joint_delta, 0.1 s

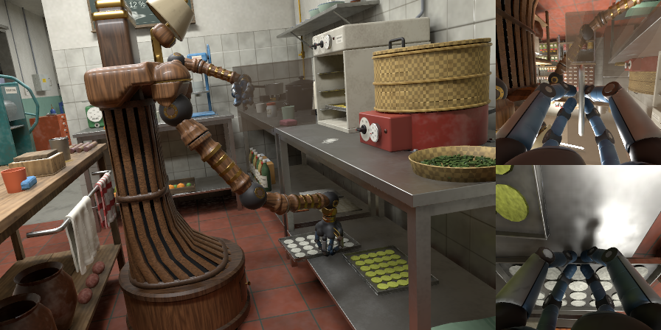R joints 18 31 -52 57 36 -74 -118, 698 -78 20, -1 20 -98, -76 63 14, 16, tips 0 -17 178, 19 0 178, 0 19 179, -18 0 179. L joints 94 121 -100 122 8 77 24, 406 276 770, -22 -92 -31, 74 4 -67, 17, tips 0 19 179, 18 0 179, 0 -18 179, -18 0 178. Torso joints 30. Camera 137 -1750 877, 13 97 -22, 98 -15 -11

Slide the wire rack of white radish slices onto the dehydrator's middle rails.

R499500501496503503498494t500502501i497499501m500496500r504500500 L500500500500500500501499t500499499i500500500m500500500r500500500
